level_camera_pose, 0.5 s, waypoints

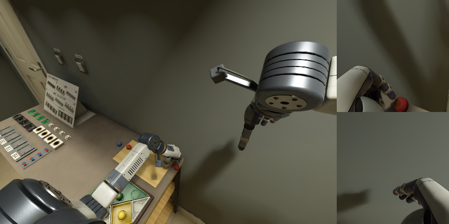R 211 283 276, 0 100 0, 59 0 81, 96, tips 15 -12 123, 21 106 124, 4 106 125, -13 107 122, -28 104 102. L 25 692 434, 0 100 -1, -97 0 -26, 20, tips 15 -23 124, 15 -72 125, 6 -44 74, -10 -40 66, -22 -39 60. Base. Camera 751, 0 62 78, 100 0 0
R553571319500600500559500581096t500500500i500500500m500500500r500500500l500500500 L506673358500600499403500474020t500500500i500500500m500500500r500500500l500500500 B500500500

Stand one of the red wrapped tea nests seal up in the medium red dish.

L511676362500600500405500468020t500499500r500500499
